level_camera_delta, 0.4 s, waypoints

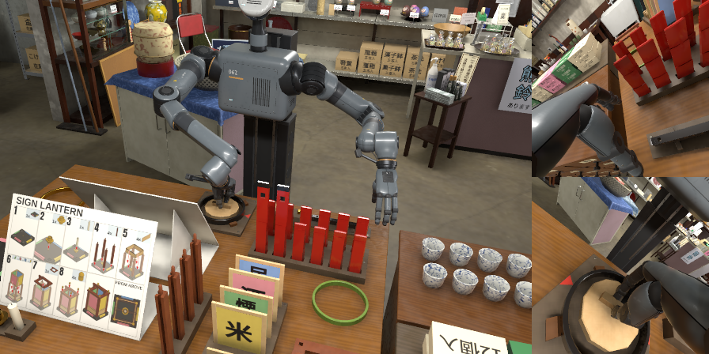R -124 888 1295, -1 100 3, 25 -3 97, 8, tips 16 34 124, 25 59 125, 6 59 124, -14 43 57. L 394 826 1188, 0 100 1, 2 -1 100, 96, tips 17 13 122, 29 -106 123, 6 -107 125, -18 -107 121. Base. Camera 938, 2 51 86, 100 -4 0

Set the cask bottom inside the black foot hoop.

R500499500500500500501t500499500i500501500m500501500r500500500 L500500500 B500500500
